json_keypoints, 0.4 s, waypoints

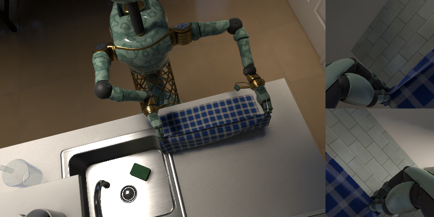R 488 -14 1059, 75 4 -66, 66 4 75, 0, tips 12 34 105, 18 41 105, 3 40 106. L 488 447 1057, 75 10 -65, -65 -9 -76, 0, tips 13 -36 105, 18 -42 105, 4 -36 104. Camera 874 36 2182, -42 -1 -91, 21 97 -11
{"right": {"points": [398.0, -18.4, 1137.7, 481.9, -14.3, 1051.4, 495.0, -13.5, 1066.5], "thumb": [12.2, 34.4, 105.3], "index": [17.5, 41.1, 105.2], "middle": [3.4, 39.6, 106.2]}, "left": {"points": [398.5, 434.4, 1135.7, 482.0, 445.8, 1049.7, 495.0, 447.5, 1064.8], "thumb": [12.7, -36.2, 104.6], "index": [18.3, -41.9, 105.5], "middle": [3.9, -36.3, 104.4]}}

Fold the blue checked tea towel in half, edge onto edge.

{"right": {"points": [347.3, -17.1, 1121.7, 413.3, -13.8, 1021.1, 429.1, -12.9, 1033.4], "thumb": [16.2, 67.2, 87.8], "index": [15.4, 20.8, 94.3], "middle": [4.6, 27.7, 99.2]}, "left": {"points": [346.7, 439.5, 1120.6, 412.3, 445.3, 1019.8, 428.0, 446.7, 1032.1], "thumb": [16.3, -65.7, 88.2], "index": [15.4, -21.7, 95.0], "middle": [4.9, -27.6, 98.9]}}
